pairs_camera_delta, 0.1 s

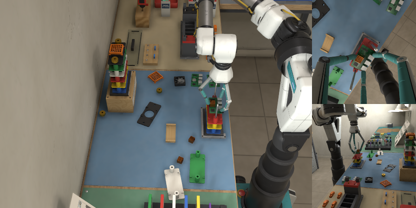R 240 -5 1515, 2 66 75, 100 2 -5, 57, tips 0 -32 198, 33 17 199, -32 17 199. Base. Camera 1283, -2 -65 -76

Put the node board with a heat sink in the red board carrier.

position x=+0 y=+11 z=+10 rotation rx=+0.4 ry=-0.4 rz=-0.3 grip=-15 thumb thumb_x=+0 thumb_y=+2 thumb_z=+0 index index_x=-12 index_y=-2 index_z=-2 middle middle_x=+13 middle_y=-3 middle_z=-2 | base forward=+0 left=+0 turn_left=+0.0
